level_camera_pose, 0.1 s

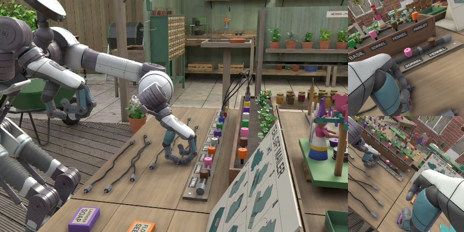R -276 262 867, 0 100 0, 100 0 -6, 9, tips 24 37 133, 26 80 135, 8 54 93. L 14 498 1113, -6 98 -20, -97 0 25, 0, tips 24 -42 133, 27 -71 135, 9 -55 90. Base. Camera 499, 0 28 96, 100 1 0
R431566467500600500600500494009t500500500i500500500m500500500 L504624528494598480403500525000t500500500i500500500m500500500 B500500500

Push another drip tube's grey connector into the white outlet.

L504622528494598480403500525000t501497499i500503499
